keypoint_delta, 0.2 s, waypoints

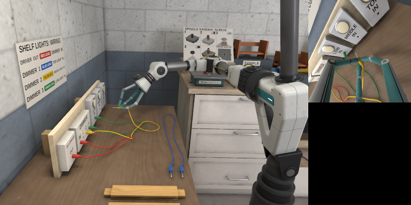R -168 449 1137, -70 67 -25, 63 74 23, 11, tips 0 -10 198, 12 4 199, -12 5 199. Base. Camera 529, 1 35 94, 100 -3 0

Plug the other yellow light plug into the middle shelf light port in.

R471521520500508523487492515t500501500i495499498m505499499 B499500500
